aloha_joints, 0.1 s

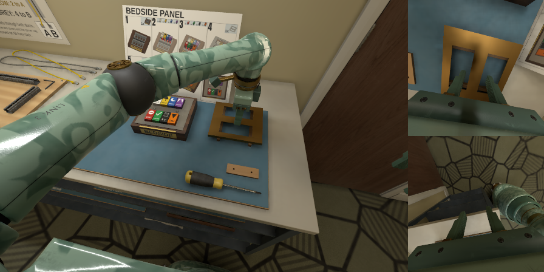R joints 97 76 -78 128 -126 122 101, 378 -330 165, 0 0 -100, -100 1 0, 44. L joints 89 -2 -84 50 113 -108 -3, 582 -10 56, 0 0 -100, 100 -1 0, 47. Torso joints 295. Base. Head 12 52. Camera 157 15 473, 60 13 -79, 21 -98 0
[1.561, -0.041, -1.460, 0.881, 1.970, -1.888, -0.059, 0.42, 1.699, 1.326, -1.358, 2.231, -2.197, 2.127, 1.764, 0.40, 0.295, 0.000, 0.000, 0.000, 0.208, 0.908]

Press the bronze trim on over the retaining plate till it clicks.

[1.538, -0.043, -1.463, 0.869, 1.940, -1.860, -0.080, 0.42, 1.699, 1.326, -1.358, 2.231, -2.197, 2.127, 1.764, 0.40, 0.295, 0.000, 0.000, 0.000, 0.208, 0.908]
